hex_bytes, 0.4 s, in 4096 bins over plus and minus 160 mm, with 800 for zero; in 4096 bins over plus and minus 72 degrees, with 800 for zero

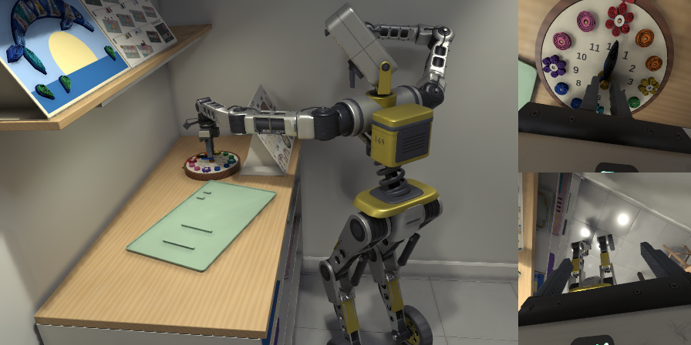R 400 521 1858, 0 100 0, 89 0 45, 110. L -257 752 1758, 0 100 0, 17 0 99, 19. Base. Camera 823, -3 44 90, 100 7 0

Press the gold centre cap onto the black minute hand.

8008008008008008000007F07F460C8037FD801771800800800
